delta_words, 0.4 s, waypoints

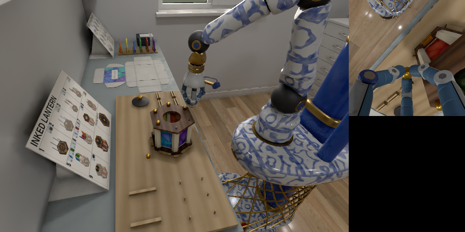R 88 477 666, -1 100 0, -90 -1 -44, 9, tips 0 -12 145, 11 6 146, -12 7 146. Base. Camera 639, 2 64 77, 100 -3 0

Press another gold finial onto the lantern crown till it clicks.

R left 13 up 44 near 79 tipaway 0 open 3t500520488i474485480m526485480 B500500500
